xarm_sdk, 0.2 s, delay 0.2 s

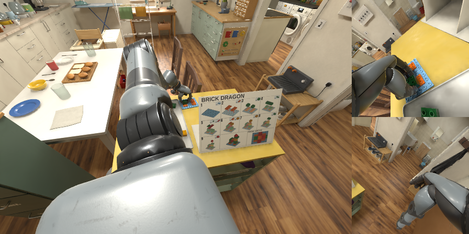R 614 -38 1321, 0 0 -100, 100 0 0, 96, tips 17 -13 122, 29 106 123, 6 107 125, -18 107 121. L 358 701 894, 0 1 -100, -100 8 0, 25, tips 16 -25 123, 25 -67 124, 6 -67 124, -13 -42 56. Base. Head 71 49. Camera 73 69 1511, 22 62 -75, 95 -33 0
right.set_servo_cartesian([614.4, -38.5, 1320.8, 179.7, -0.2, 90.0])
right.set_gripper_position(850)
right.move_thumb(16.9, -12.7, 121.9)
right.move_index(29.1, 106.0, 123.5)
right.move_middle(5.6, 107.0, 124.6)
right.move_ring(-18.0, 106.8, 121.1)
left.set_servo_cartesian([357.6, 701.1, 894.2, 179.8, 0.3, -94.7])
left.set_gripper_position(225)
left.move_thumb(16.1, -25.4, 123.1)
left.move_index(25.4, -67.5, 124.5)
left.move_middle(5.6, -67.1, 124.3)
left.move_ring(-13.5, -42.1, 56.3)
base.move(0.0, 0.0, 0.0)
head.move(70.9, 48.9)

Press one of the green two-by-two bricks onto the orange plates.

right.set_servo_cartesian([617.2, -34.0, 1319.7, 179.9, 0.1, 90.0])
right.move_thumb(16.8, -12.7, 121.9)
right.move_index(29.1, 105.9, 123.5)
left.set_servo_cartesian([356.5, 700.6, 887.8, 179.8, 0.3, -94.7])
left.set_gripper_position(96)
left.move_thumb(17.1, -33.3, 121.1)
left.move_index(25.4, -63.4, 123.5)
left.move_middle(5.6, -63.1, 123.2)
left.move_ring(-13.5, -43.1, 56.3)
